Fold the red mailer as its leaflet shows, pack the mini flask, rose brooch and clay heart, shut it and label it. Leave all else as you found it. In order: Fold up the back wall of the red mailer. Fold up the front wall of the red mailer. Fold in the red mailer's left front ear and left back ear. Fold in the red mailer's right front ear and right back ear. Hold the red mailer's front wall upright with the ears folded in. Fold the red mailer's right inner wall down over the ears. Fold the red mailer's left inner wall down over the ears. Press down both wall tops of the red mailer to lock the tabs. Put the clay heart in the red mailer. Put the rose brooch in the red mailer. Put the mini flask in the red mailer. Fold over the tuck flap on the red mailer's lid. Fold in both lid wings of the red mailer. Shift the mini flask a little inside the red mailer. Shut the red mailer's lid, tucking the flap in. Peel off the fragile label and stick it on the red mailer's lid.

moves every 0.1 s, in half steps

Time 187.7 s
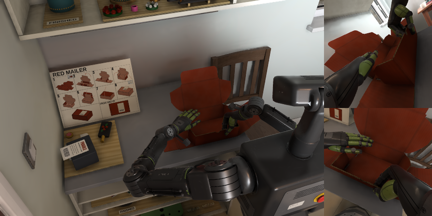C542 R567742475470590468471524593000t515535623i520547623m504549624r486550623l473548609e654727443 L526751487528588538447547430030t555396574i527356597m504346602r483355598l461379587e472706384

L507506479e491490491
Ll500498497e496496494
Ll500498497
Lt499500500l500498497
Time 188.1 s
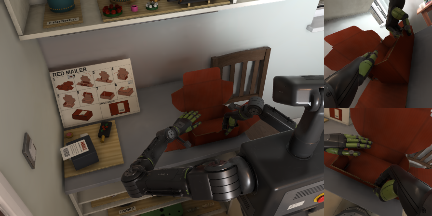C542 R567742475470590468471524593000t515535623i520547623m504549624r486550623l473548609e654726443 L526751484528588538447547430030t555396574i527356597m504346602r483355598l460377586e470704383

L503504497l500498497
L504504495l500499496
L507502490492500498500t501500500
L507498485486500498500t502500500l499498496
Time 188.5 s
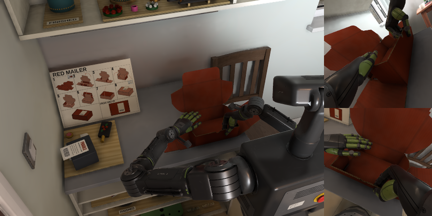C542 R567742474470590468471524593000t515535623i520546623m504549624r486550623l474548609e654727443 L527752483529589534447545428029t554396574i527356597m504346602r483355598l460377583e470703383

L506496483488500497500t502500500l500501501
L507496481492500498500t501500500l500500501
L507498481
L506502483l500501502
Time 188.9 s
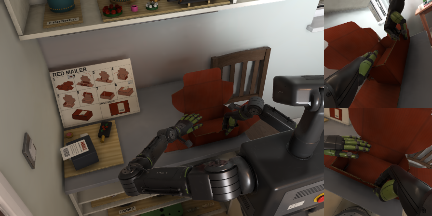C542 R567742474470590468471524593000t515535623i520546623m504549624r486550623l474548609e654726443 L528751479530591530448541425029t556396574i527356597m504346602r483355598l460376583e468701382

L504506491504500500500
Rt502530486m501491495l499499500 L501508498510500502500
Ll500501502
Ll501502503
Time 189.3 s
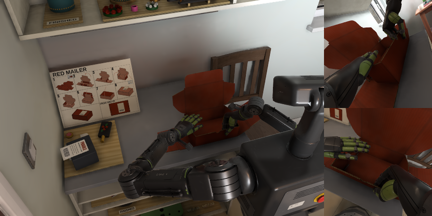C542 R567742475470590468471524593000t515534623i520546623m502549624r486549623l473548609e654726443 L528752479529590534448544427029t555396574i527356597m504346602r483355598l460376584e468701380

L503506499
hold
Rm503490494
hold
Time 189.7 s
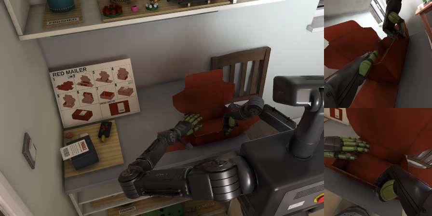C542 R567742475470590468471524593000t515534623i520546623m502549624r486549623l473548609e654726443 L528752479529589534448545427029t555396574i527356597m504346602r483355598l461377586e468701380

L505504494492500498500t501501500l500501501
Rm501492495l498500500 L505502489486498496500
L506500487486498496500
L506500487490500498500t500500501l499501502
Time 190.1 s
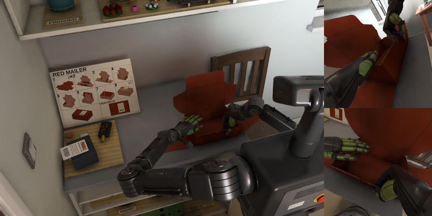C542 R567742474470590468471524593000t515534623i520546623m503549623r486549623l473548609e654726443 L528751476530591528449540424030t556397574i527356597m504346602r483355598l461377585e468700381

L507502485
L507504485t499499500
L505504489l500503503
L503502495496500498500t501500499l500504504
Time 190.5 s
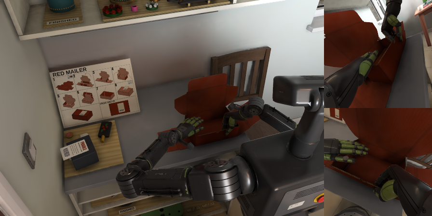C542 R567742474470590468471524593000t515534623i520546623m503549623r486549623l473548609e654726443 L529752474531591527449539424029t556396575i527356597m504346602r483355598l460378586e467699379

hold
L502500501l500500499
Lt499500500l500497497
Lt499500500
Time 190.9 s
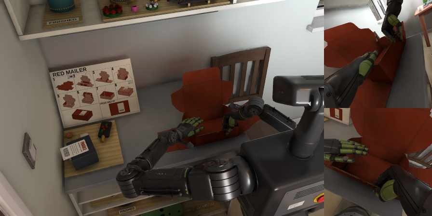C542 R567742474470590468471524593000t515534623i520546623m503549623r486549623l473548609e654726443 L529752474531592525449539423029t555396574i527356597m504346602r483355598l460378586e467699379

Ll500498498
Lt499500501
hold
L502488501502500501500
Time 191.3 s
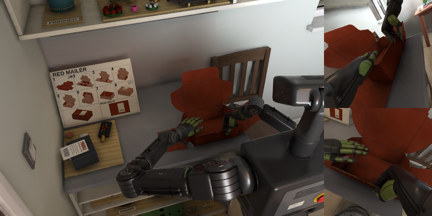C542 R567742474470590468471524593000t515534623i520546623m503549623r486549623l473548609e654726443 L529752474531592525449539423029t554396575i527356597m504346602r483355598l460377585e467699380

L502466501505500503500t501500500
L498456510
Rm502491495l500500499 L492460523
L485476533t501500500
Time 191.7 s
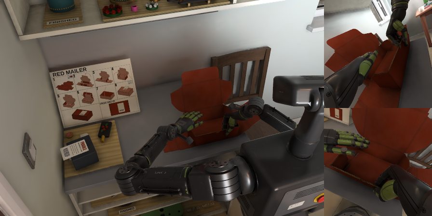C542 R568742474470590468471524593000t515535623i520546623m505548623r486549623l474547609e654726443 L527744477530591527449540424030t556396575i527356597m504346602r483355598l460377585e466697380

L482490540498500499500t501500500
Rm499494497l497501500 L484498535496500498500t499500500
L494498517t498499500
Lt499500500
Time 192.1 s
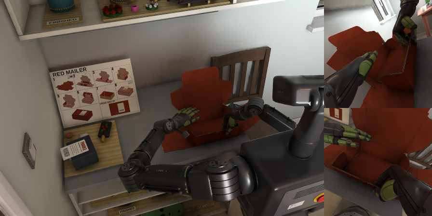C542 R567742474470590468471524593000t515535623i520546623m505548623r486549623l474548608e654726443 L525743483531591526449539423029t555396575i527356597m504346602r483355598l460377585e468698385

hold
hold
L493504497502510496500t501500500
L484508492504520491500
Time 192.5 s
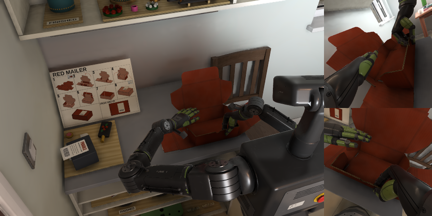C542 R567742474470590468471524593000t515535623i520546623m505548623r486549623l474548608e654726443 L524744483535591525446541426030t556396575i527356597m504346602r483355598l460377585e469699384

Rt503530486m500493496l496501501 L481508493507524485500
L483506494509526486500
L483506494508526488500t501500500
L484508492508522488500
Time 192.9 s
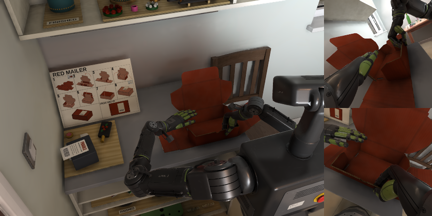C542 R567742474470590468471524593000t515534623i520546623m503549623r486549623l473549609e654726443 L520746481549585522438551440030t557396575i527356597m504346602r483355598l460377585e473707385

L490512493504514491500
L499514493502506496500
L503512493t498499500e498500499
L507512490
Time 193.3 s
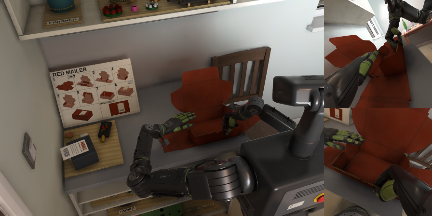C542 R567742474470590468471524593000t515534623i520546623m503549623r486549623l473549609e654726443 L519748480552582521437554444030t557397574i527356597m504346602r483355598l460377585e475709386

L509506486501500503500
L510502483t501500500
L513502482502500501500
L513502482504500502500
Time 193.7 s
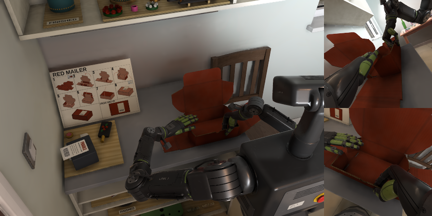C542 R567742474470590468471524593000t515534623i520546623m503549623r486549623l473549609e654727443 L521750476552583522437554445030t557397574i527356597m504346602r483355598l460377585e474710382

L513504482t499500500
L512504484502500501500t498499500
L509502491
Lt499500500
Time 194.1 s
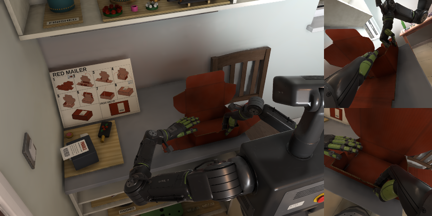C542 R567742474470590468471524593000t515534623i520546623m503549623r486549623l473549609e654727443 L523751473551583524437555445030t556396574i527356597m504346602r483355598l460377585e473710379

L503498499l501501501
hold
Lt500499500
hold
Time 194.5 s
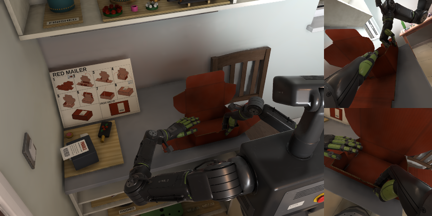C542 R567742474470590468471524593000t515534623i520546623m503549623r486549623l473549609e654727443 L523751473551583524437555445030t556396574i527356597m504346602r483355598l461377585e473710379

L501502498502500501500
L502506496
L503510495502500501500t501500500
L504510495t501500500
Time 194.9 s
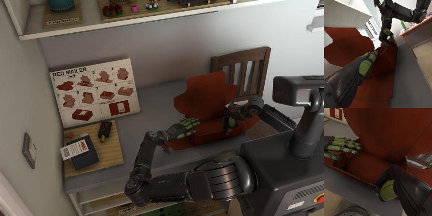C542 R567742474470590468471524593000t515534623i520546623m503549623r486549623l473549609e654727443 L523752473551583525436555446029t556396574i527356597m504346602r483355598l461376584e473711378

L504506495
Rt504530486r501496498l498499500 L503502499500500500500t501500500l499502503
Lt500501500
Ll499503504
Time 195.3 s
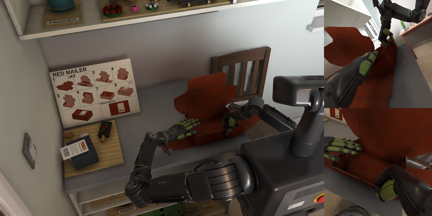C542 R567742474470590468471524593000t515534623i520546623m503549623r486549622l472549609e654727443 L523752473551582526436556447031t558397574i527356597m504346602r483355598l461375583e473712378

L503502499t497499501
Lt492497501
Lt497499500
L500506500500500500500t497499500l499503503
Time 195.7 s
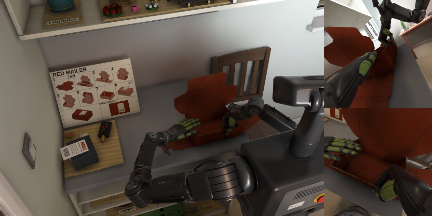C542 R567742474470590468471524593000t515534623i520546623m503549623r486549622l472548609e654727443 L523752473551582526436556447029t553395575i527356597m504346602r483355598l460376584e473712377

L500510500502500501500t503501500l499504503
L503512499501500503500t501500500
L503512499499500502500t502501500l499503503
Lt502501501l499502502
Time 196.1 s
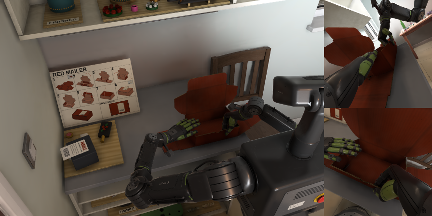C542 R567742474470590468471524593000t515534623i520546623m503549623r486549622l472548609e654727443 L523753473550582528436557449028t554395573i527356597m504346602r483355598l459377584e474713377

L503510499l500501502
Lt503502502l500502503
hold
Lt502503503l500504504
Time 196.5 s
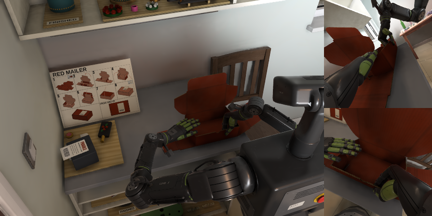C542 R567742474470590468471524593000t515534623i520546623m503549623r486549622l472548609e654727443 L523753473550582528436557448028t555395573i527356597m504346602r483355598l460376584e474713377

Lt503503503
R503508497 L508510497t503503503l500504504
R503506499 L509510495499502502500l500504504
R503502499 Ll500504505
